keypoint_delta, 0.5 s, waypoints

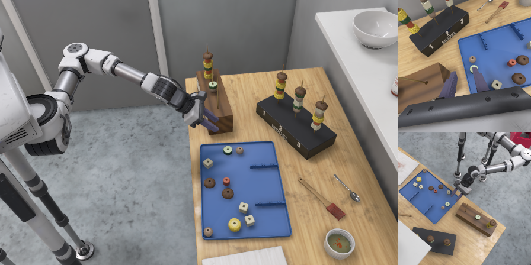R 7 917 864, 71 71 -3, -4 0 -100, 36. Base. Camera 1044, -4 74 67, 100 5 0

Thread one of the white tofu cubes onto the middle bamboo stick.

R558538336505500464482500467 B500500500
